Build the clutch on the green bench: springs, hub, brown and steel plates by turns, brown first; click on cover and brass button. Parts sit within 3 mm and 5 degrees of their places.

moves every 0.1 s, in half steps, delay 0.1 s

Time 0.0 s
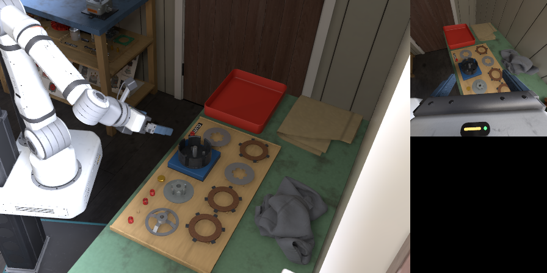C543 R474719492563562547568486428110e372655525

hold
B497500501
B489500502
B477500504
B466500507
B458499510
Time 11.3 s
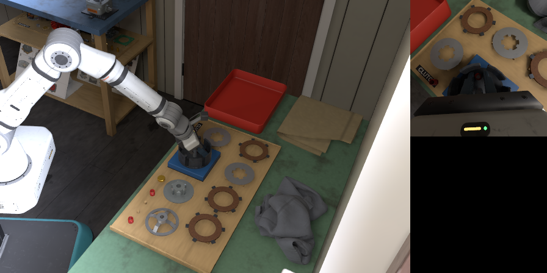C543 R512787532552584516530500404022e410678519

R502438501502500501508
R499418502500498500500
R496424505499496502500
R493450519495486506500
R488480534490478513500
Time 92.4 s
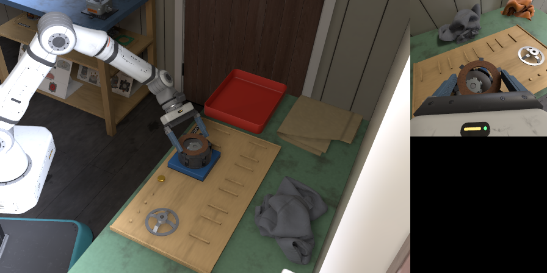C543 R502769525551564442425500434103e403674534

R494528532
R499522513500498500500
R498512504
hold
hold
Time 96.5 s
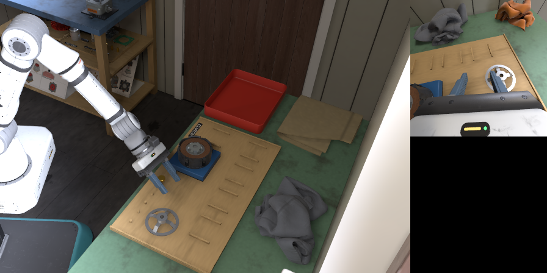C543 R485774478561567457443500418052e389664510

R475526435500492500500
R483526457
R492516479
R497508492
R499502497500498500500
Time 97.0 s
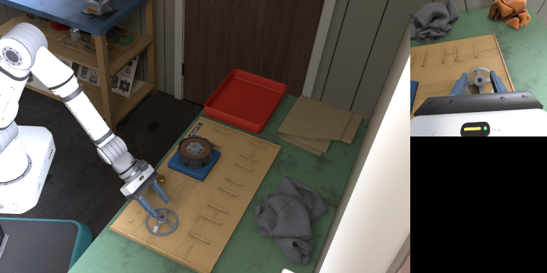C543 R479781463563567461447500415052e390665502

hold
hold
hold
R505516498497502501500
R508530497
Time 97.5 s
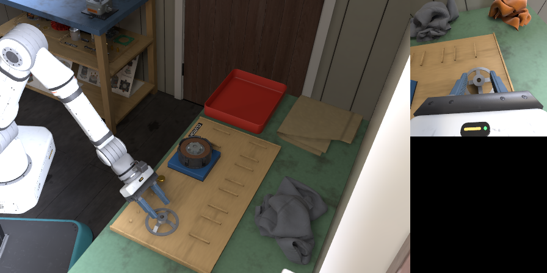C543 R479781463563567461448500415052e390665501

R508538497
R503532499
R500524500
R500516500
hold
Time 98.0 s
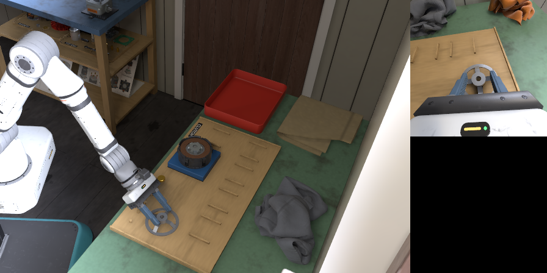C543 R480789462563567460447499415052e397670500

hold
R500500500
R500500500500502500492
hold
R500498500500500500500
hold
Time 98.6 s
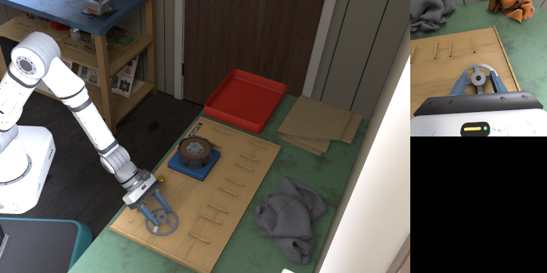C543 R480790462563567460446499416050e398670500

R500500500500500500492
hold
R500500500500500500492
hold
hold
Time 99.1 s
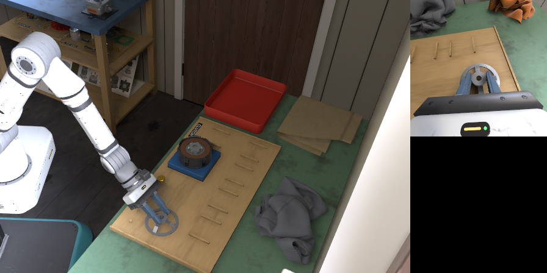C543 R480790462563567460447499415033e398670500

hold
R500498500500500500492
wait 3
R500482500
R501464503
R503446517
R509440533
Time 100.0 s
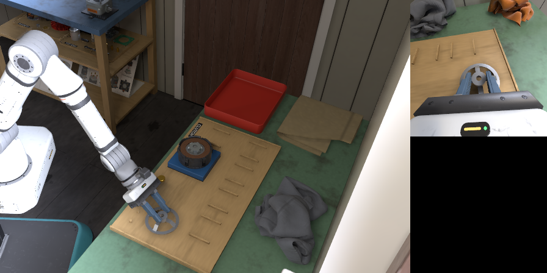C543 R480786462563567460447499415033e396668500

R518444561
R525452583
R530464600
R532468606
R532472606
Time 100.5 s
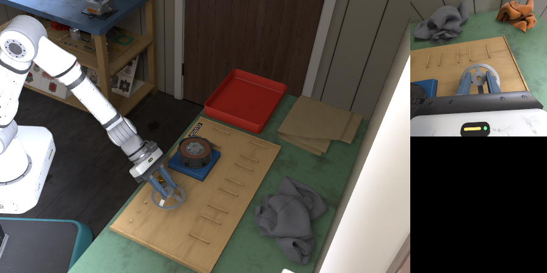C543 R485774478562567460447499416033e389664510

R533474608
R531476607
R532474606
R532474606
R531476603
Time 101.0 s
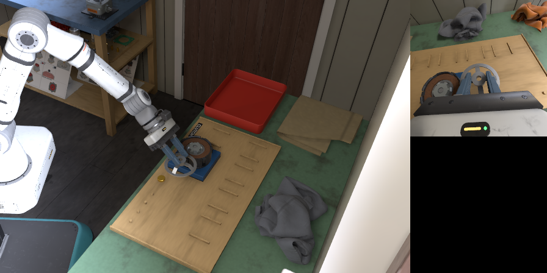C543 R494767506562567459446499416033e390664521

R529486598
R527498588
R519516562
R510528536
R505522513
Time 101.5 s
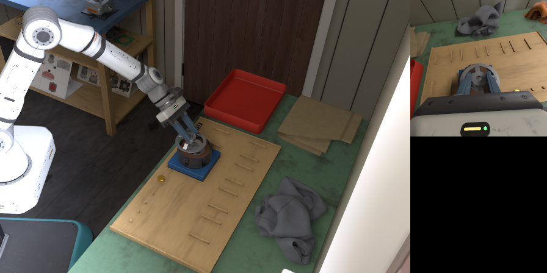C543 R501766529562567459446499416033e395668531

R502508505
hold
hold
hold
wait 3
R511504492
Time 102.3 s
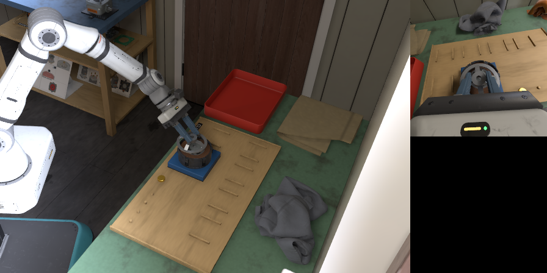C543 R502769530562567460446499416033e397670532

R518508484
R518512486500502500500
R506510492
R500510500
R500512500
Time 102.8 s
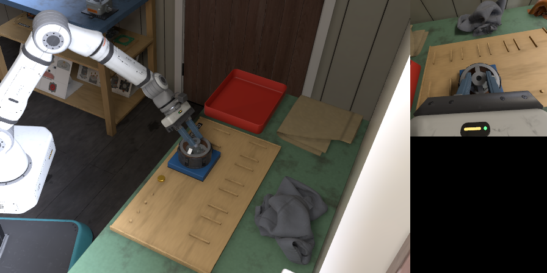C543 R505771528562567459446499416033e400672532

hold
R498502499
hold
hold
R500508500
R500516500
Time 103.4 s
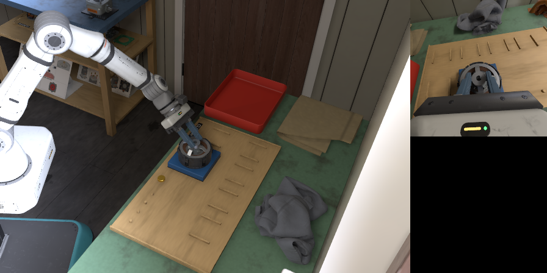C543 R505772528562567459446499416033e401672532

R498524499
R498534499
R498540499
R498542499
R498542499
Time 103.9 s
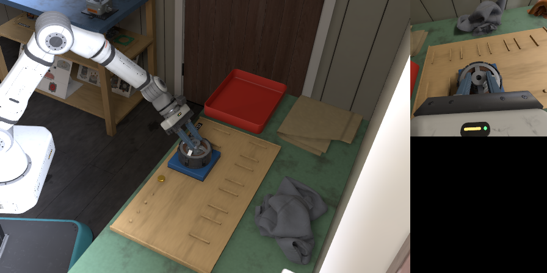C543 R505773528564565458445499416034e402673533

hold
hold
R498522499
R500504500
R500498500
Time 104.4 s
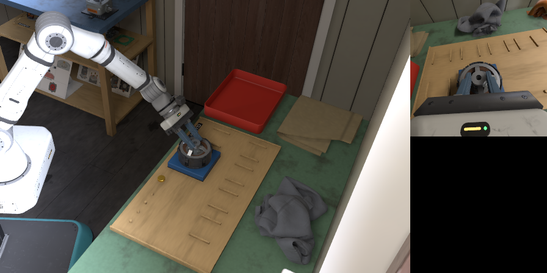C543 R505773528564564458445499416033e402673533

R500494500
R500492500
hold
hold
R500494500501498498513
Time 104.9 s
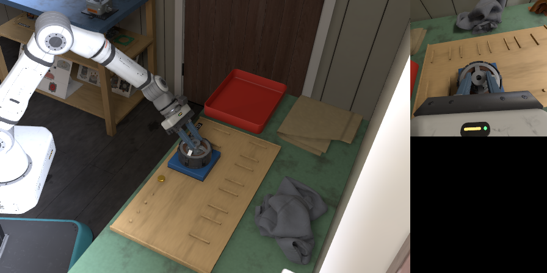C543 R505774528562567459445499416033e401673532

hold
hold
R500494500
hold
hold
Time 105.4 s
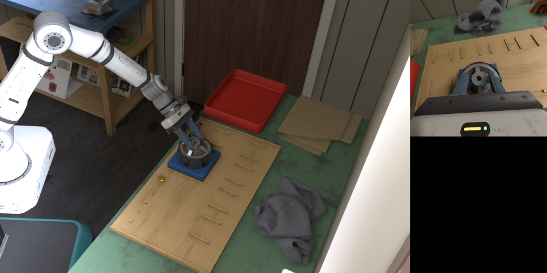C543 R505773528562567460446500416046e401672532

hold
hold
R500470500
R498440499500500500496
R492428494500498500500
R480444486500496500500
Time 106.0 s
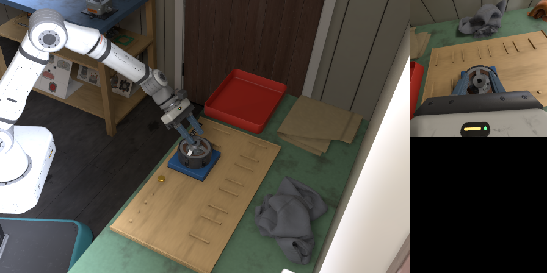C543 R504765528563567460446500416045e398670531

R461484471500490500500
R442522455500486500500
R432550446500484500500
R433556449500482500500
R434554452500484500500
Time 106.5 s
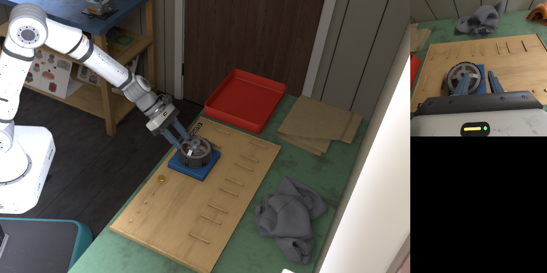C543 R492767519567567467456500410042e388664525

R440550454500486500500
R445550457500486500500
R450550461499486502500
R460544472499490502500
R473536483500494500500
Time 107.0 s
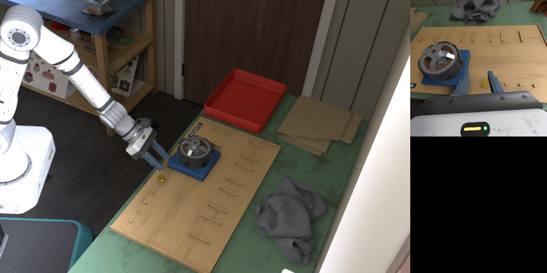C543 R477780508570567476468500405042e385662519

R487524490
R494512495500498500500
hold
hold
hold
R509514495
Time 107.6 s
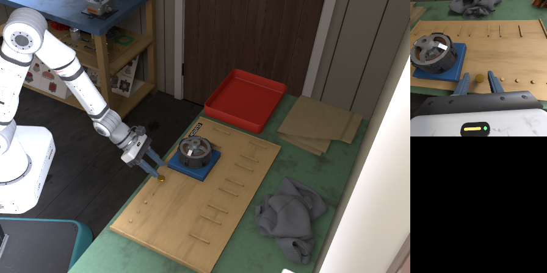C543 R475784506571567478470500405042e388663518

R514528493
R512536493
R505530498
R500520500
R500514500
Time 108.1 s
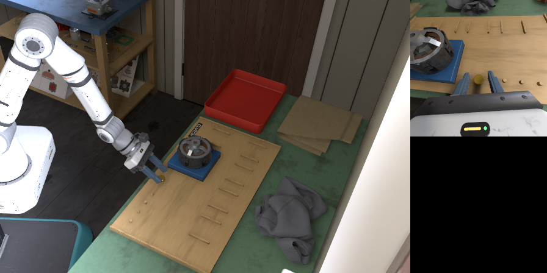C543 R477790505571567478470500405042e395667517

hold
R498502499
hold
R500500500500500500492
hold
R500500500500500500492
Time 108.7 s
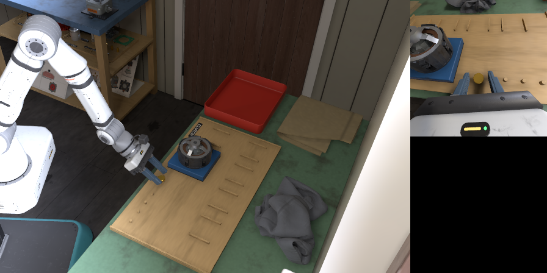C543 R477792505571567478470500405039e396668517

R500500500500500500492
R500500500500500500492
R500500500500500500492
hold
hold
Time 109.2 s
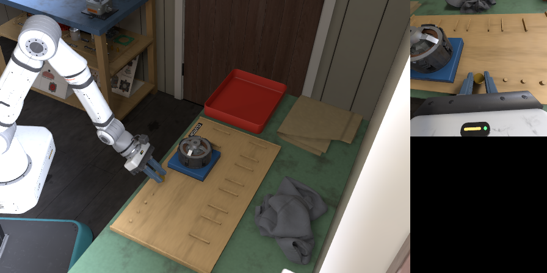C543 R477792505571567478470500405025e397668517

R500500500500500500492
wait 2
R500484500
R501466503
R511448514
R522442528
R538438546
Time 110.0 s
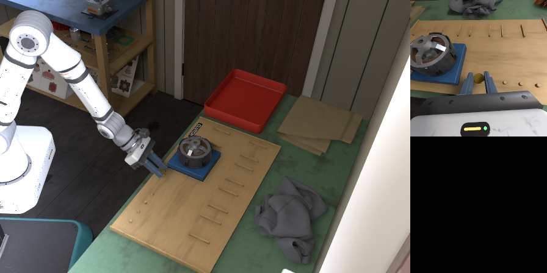C543 R478785507571567478470500405024e392665518

R549434560
R556432568
R558432569
R556442568501498498500
R552456564
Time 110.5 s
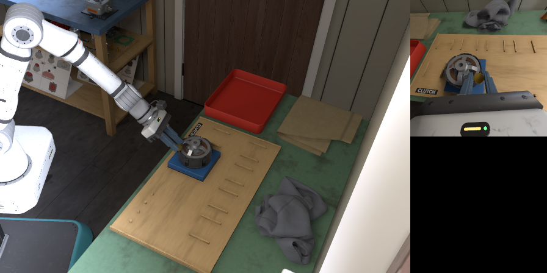C543 R491768522571567477470500405024e386663523

R540486547
R524508529
R512516512500500500500
R505508504
hold
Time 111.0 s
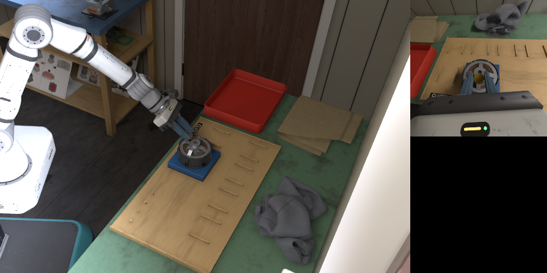C543 R499766531571567478470500405024e390665527

hold
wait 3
R514500493
R527502489
R531504486
R520504490
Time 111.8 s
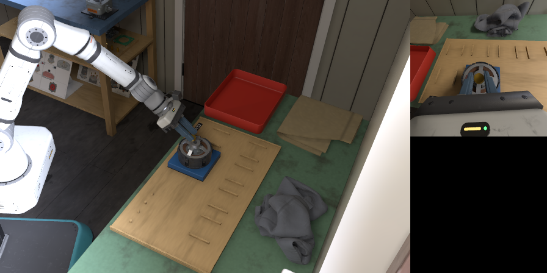C543 R503767529571567478470500405024e392666527

R509504495
R503508499
R500512500
R500512500
R500508500
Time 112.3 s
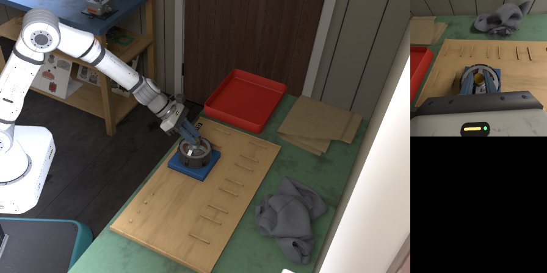C543 R505769528571567478470500405024e395668527

hold
hold
R500502500500500500510
R500502500500500500508
hold
hold
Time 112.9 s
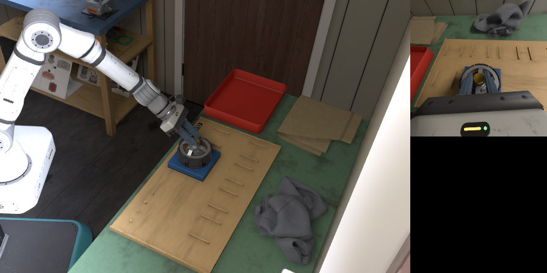C543 R505770528571566478470500405031e396668527

hold
R500492500
R500484500
R500484500
R500490500
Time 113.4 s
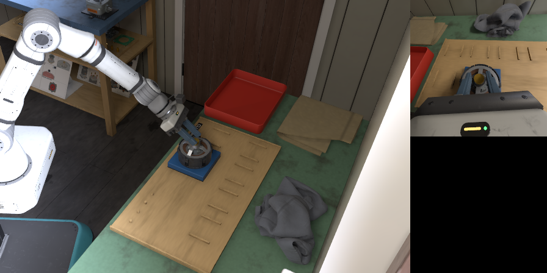C543 R505769528571567478470500405032e395668527

hold
hold
hold
R500500500500500500492
hold
hold
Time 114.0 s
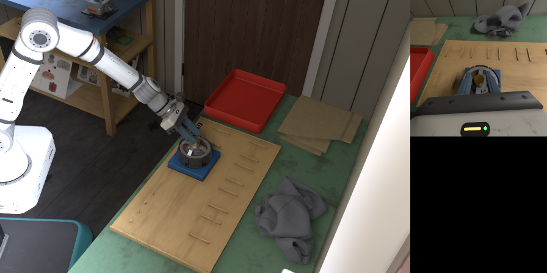C543 R505767528571567478470500405030e394667527

R500500500500500500492
hold
R500500500500500500497
hold
R500504500
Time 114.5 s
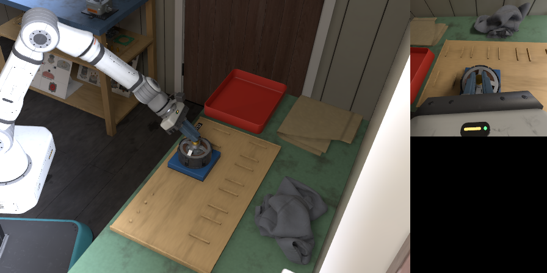C543 R505768528571567478470500405013e394667527

R500510500
R498516499
R498518499
R497526501
R500534500
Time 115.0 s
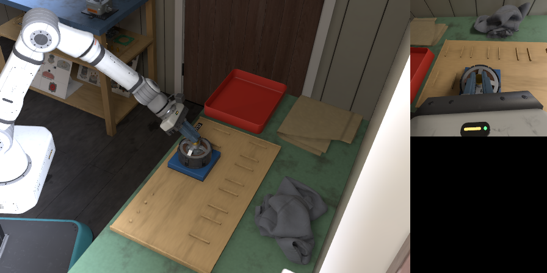C543 R505768528572566477470500405013e395668527

R498540499
R498544499
hold
hold
R501542498502500510500
